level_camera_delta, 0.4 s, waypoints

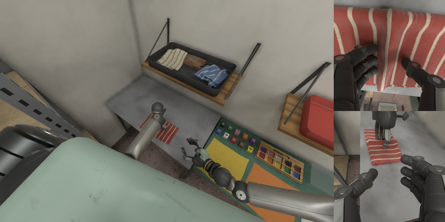R 115 688 241, -53 43 74, 71 -25 66, 40, tips 0 -30 145, 23 28 147, 0 28 147, -23 28 147. L -57 809 428, -1 100 0, 85 1 -53, 40, tips 0 30 145, 23 -28 146, 0 -28 146, -23 -27 146. Base. Head 23 54. Camera 828, 0 81 58, 100 0 0

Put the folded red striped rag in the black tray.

R500500500500500500501t500500499i500500499m500500500r500501500 L505502496500500500477t500484496i500509498m500510499r500509499 B500500500 E499500
